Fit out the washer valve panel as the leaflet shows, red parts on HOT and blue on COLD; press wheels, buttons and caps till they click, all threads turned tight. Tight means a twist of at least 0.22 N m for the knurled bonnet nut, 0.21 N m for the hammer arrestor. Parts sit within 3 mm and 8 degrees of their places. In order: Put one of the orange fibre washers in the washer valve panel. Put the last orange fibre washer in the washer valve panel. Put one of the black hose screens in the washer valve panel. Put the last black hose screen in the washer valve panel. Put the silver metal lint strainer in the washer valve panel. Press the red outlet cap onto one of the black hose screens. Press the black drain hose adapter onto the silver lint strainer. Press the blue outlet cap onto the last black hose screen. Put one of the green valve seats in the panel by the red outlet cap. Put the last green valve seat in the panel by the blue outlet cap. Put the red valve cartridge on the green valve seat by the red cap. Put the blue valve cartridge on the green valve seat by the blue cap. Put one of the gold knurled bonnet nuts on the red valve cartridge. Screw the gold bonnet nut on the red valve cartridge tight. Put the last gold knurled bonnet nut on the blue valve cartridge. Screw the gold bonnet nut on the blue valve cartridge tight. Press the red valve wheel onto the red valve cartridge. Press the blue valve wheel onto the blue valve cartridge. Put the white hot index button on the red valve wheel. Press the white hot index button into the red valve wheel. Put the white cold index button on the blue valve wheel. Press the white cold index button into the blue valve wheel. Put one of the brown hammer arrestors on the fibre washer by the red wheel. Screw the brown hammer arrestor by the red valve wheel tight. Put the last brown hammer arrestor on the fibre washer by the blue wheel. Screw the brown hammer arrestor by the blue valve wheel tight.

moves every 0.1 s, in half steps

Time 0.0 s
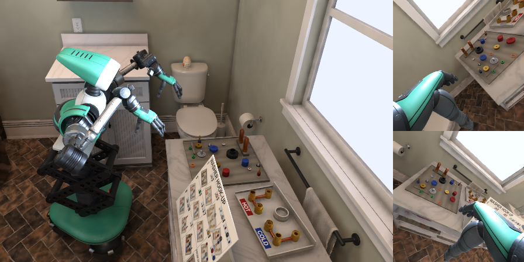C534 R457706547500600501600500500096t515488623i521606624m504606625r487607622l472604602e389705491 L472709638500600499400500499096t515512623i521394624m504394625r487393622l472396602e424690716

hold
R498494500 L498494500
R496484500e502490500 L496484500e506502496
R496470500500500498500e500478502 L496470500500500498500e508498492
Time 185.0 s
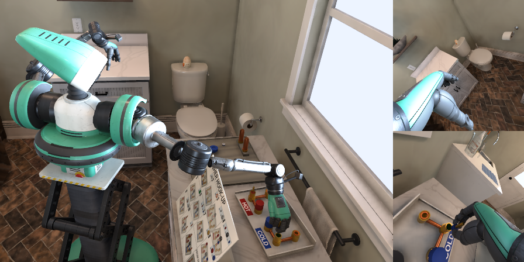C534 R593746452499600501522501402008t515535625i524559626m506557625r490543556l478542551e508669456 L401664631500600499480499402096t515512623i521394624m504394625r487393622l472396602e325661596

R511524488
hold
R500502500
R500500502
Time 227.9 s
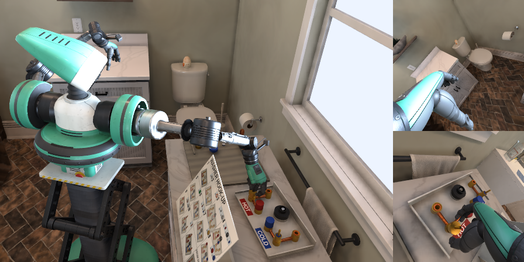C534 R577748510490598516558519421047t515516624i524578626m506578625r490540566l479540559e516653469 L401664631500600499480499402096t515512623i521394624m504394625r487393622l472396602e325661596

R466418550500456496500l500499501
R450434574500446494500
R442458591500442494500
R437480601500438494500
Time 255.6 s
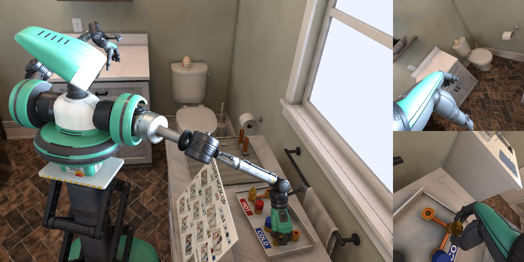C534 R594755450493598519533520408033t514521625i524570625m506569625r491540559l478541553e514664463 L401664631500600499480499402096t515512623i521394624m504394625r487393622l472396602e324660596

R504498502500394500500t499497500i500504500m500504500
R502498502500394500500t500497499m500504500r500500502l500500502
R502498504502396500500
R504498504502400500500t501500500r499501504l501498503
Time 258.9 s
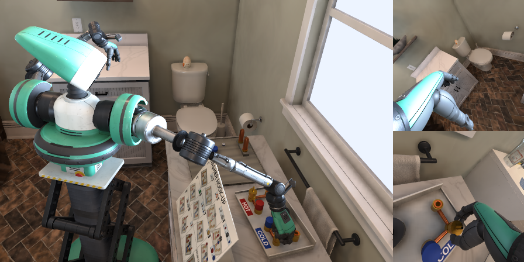C534 R594755450489598517553520418031t515523625i524569625m507568625r490542556l478541551e510661458 L401664631500600499480499402096t515512623i521394624m504394625r487393622l472396602e324660596

R496500496500606500500t501513498i499494499
R496500498500602500500t501512498
R496500500500584500500t502514497
R498500500500560500500t503512497i499496499
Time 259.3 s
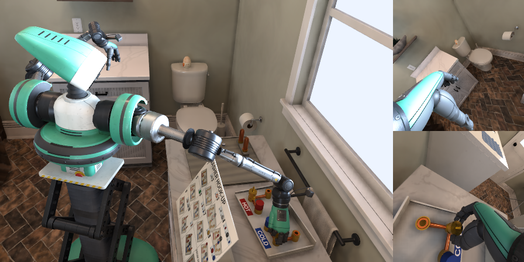C534 R594755450503598520490520403030t514523625i524568625m507568625r490543556l478541551e517666469 L401664631500600499480499402096t515512623i521394624m504394625r487393622l472396602e324660596

R500500500500516500500t501505499i500499499m500499499
R500500498500470500500t500499500i500501500m500501500
R502500498500430500500t500498500i500501500m500501500
R504500498500406502500t499498500i500502500m500502500
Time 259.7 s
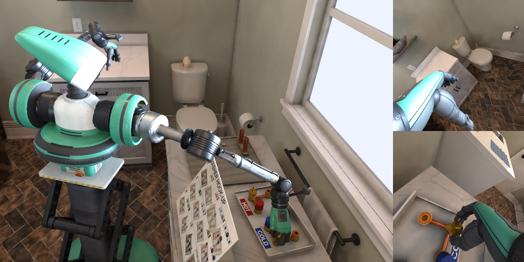C534 R594755450496598519518520404034t515520625i524569625m507569625r490543556l478541551e515664466 L401664631500600499480499402096t515512623i521394624m504394625r487393622l472396602e324660596

R504500502502396502500t499499500i500503500m500503500
R504498504502394500500t500497500i500503500m500504500
R504498504502394498500t500498500i500503500r500499502l500499501
R504498506502396500500t500499500m500503501r500500504l501497503
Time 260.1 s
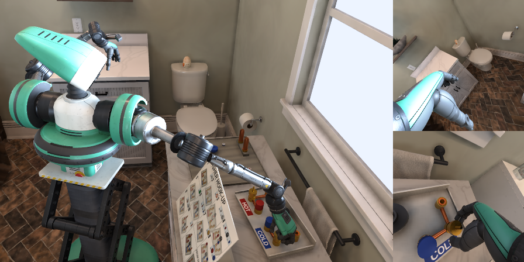C534 R594754450482598511581521445040t515518625i524573625m507573625r490542557l478541551e508661456 L401664631500600499480499402096t515512623i521394624m504394625r487393622l472396602e324660596

R504500506502402500500t500501500r500499504l500498505
R504500504502406498500r500497504
R502500502500408498500r500497504l500500502
R500500504500408500500r500498504l500501503
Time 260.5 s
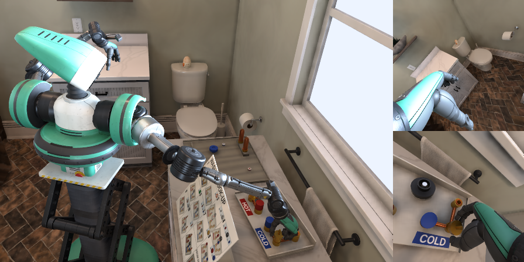C534 R594755450479598497597521510040t515519625i524574625m507574626r490539562l478539556e503671450 L401664631500600499480499402096t515512623i521394624m504394625r487393622l472396602e324660596

R500498504500412500500t500505500i500497501m500496500r500501504l501500504
R498500502500426500500t500506500i500496501m500494500r500501503
R498500502500452500500t500506500i500496500
R500500500500498500500t500506500i500498500m500494500
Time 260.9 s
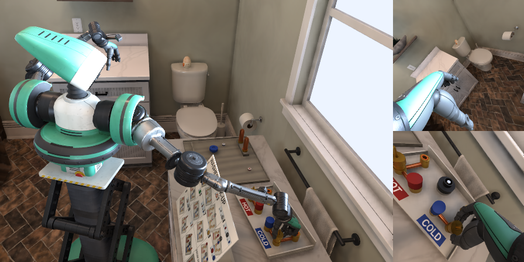C534 R594755451482598489584521551032t515523625i524571626m507569626r490540566l479539560e505680454 L401664631500600499480499402096t515512623i521394624m504394625r487393622l472396602e324660596

R500498498500542500500t500504499i500496499m500498499
R500498496498570498500t501510497i499494499m499496498r500500498l500500498
R500500496500586498500t503515496i499492498m499494497r500500497
R498500496500592500500t503515496m499493497l501500497
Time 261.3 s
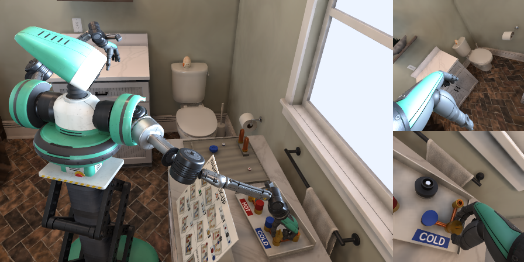C534 R594755450479598499598521500029t514525624i524569625m506568625r490540564l478539558e502673450 L401664631500600499480499402096t515512623i521394624m504394625r487393622l472396602e324660596

R498500498500592500500i499492498m500493498r500500497l501501497
R500500498500594500500r500500497
R498500498500598500500l501500498
R498500498500602498500m500494498r500500497l500500498
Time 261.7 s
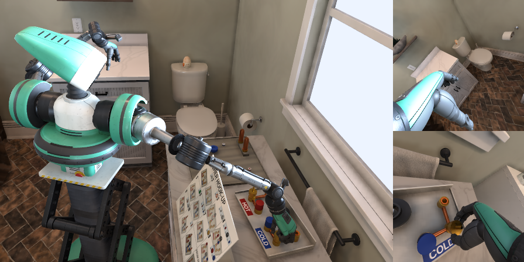C534 R594755450484598513574520436029t514525624i524569625m506568625r490540561l479540555e507662455 L401664631500600499480499402096t515512623i521394624m504394625r487393622l472396602e324660596

R498500498500606498500
R498500498500606500500r500501497l500500498
R496500498500606500500
R498500500500594500500r500501498l500501498
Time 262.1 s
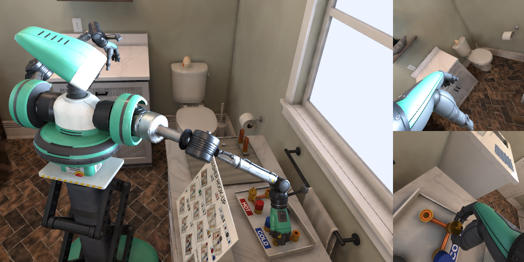C534 R594755450499598520508520402029t514524624i524568625m506567625r490541558l479540553e515664465 L401664631500600499480499402096t515512623i521394624m504394625r487393622l472396602e324660596

R498500500500574500500
Rt502508499i499497500m500498500
R502500498500488500500t501500500i500501500m500500501r500500501l500499501
R504500498502446502500t501499500i500501500m500501500l500499501
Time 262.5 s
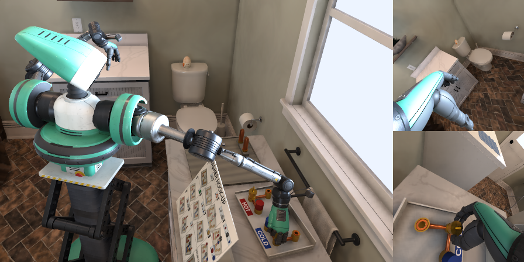C534 R594755450501598519496520402031t514522624i524569625m506568625r490541558l478540552e517666470 L401664631500600499480499402096t515512623i521394624m504394625r487393622l472396602e324660596

R504500498502416502500t500499500i500502500m500502500
R504500500502400500500t499499500i500502500m500503500
R504498502502394500500t499499500i500503500m500503500
R504496504502394500500t499498500i500503500m500503500
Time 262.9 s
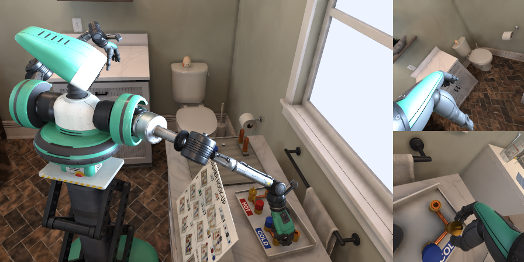C534 R594755450486598515563521425036t514520625i524572625m506571625r490541558l478540553e511661459 L401664631500600499480499402096t515512623i521394624m504394625r487393622l472396602e325660596

R504498504502396500500t500499500m500503500r500500502l501500502
R504498504500400500500t501499500r500499504l501498503
R504498504500404498500t501500500i500501500m500502500r500499504l501499505
R502498502502408498500t501500500r500500504
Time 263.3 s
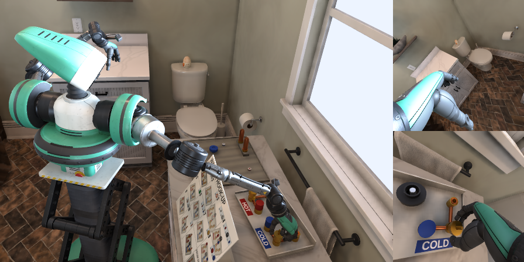C534 R595755450479598501597521488039t514519625i524573625m506573625r490540562l479538557e504666451 L401664631500600499480499402096t515512623i521394624m504394625r487393622l472396602e324660596

R500500502502410500500r500501503l500501503
R500500502500410500500t501503500i500498500m500498500r500500503l500500502e498568510
R500500502500420500500t501506500i500495500m500495500l500500502
R498500502500436500500
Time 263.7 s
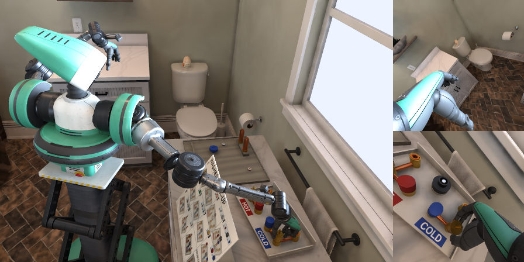C534 R594755450482598490586521546033t515523625i524571625m506571625r491540565l479539559e504679453 L401664631500600499480499402096t515512623i521394624m504394625r487393622l472396602e324660596

R498500502500462500500t500505500i500495500m500495500
Rt500499500i500499500m500495500
Rt500502500i500498500m500499500
Rt500508498i499496499m500498499l500500499
Rt501514497i499493499m500496498r500500497l501500497
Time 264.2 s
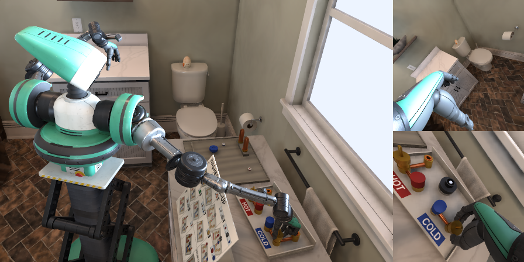C534 R594755451483598488581521555031t515523625i524570626m506569626r491540566l479539560e506681455 L401664631500600499480499402096t515512623i521394624m504394625r487393622l472396602e324660596

R500500500498518500500t501512497m500495498
R500498498498540500500t501510498
R500498496500562500500r500500497l501500497
R500500496500580500500i499494498
